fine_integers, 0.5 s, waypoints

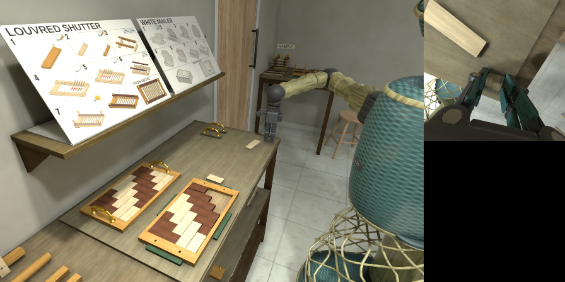R 463 -401 38, 1 0 -100, -20 -98 0, 35. Camera 617 797 634, 11 -87 -47, -99 -13 0
46318,-40131,3769,31233,-3077,120,3523

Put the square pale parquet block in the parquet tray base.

46702,-39495,5513,31243,-2732,82,2272
